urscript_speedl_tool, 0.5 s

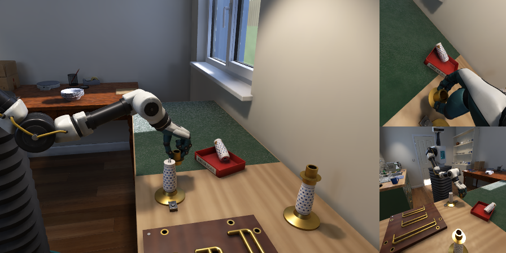R -38 427 814, 0 100 0, 86 0 50, 22, tips 16 28 124, 24 65 126, 6 65 125, -10 40 59, -21 40 54. Base. Camera 526, 1 37 93, 100 -2 0

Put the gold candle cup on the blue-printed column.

speedl(in_tool([-0.067, -0.061, -0.157, 0.01, 0.00, -1.22]), a=5)
rq_move(236)
set_thumb([0.000, 0.000, -0.002])
set_index([0.000, 0.000, 0.000])
set_middle([0.000, 0.000, 0.000])
set_ring([-0.001, 0.003, -0.005])
set_little([-0.001, 0.002, -0.004])
set_base([0.000, 0.000, 0.000])
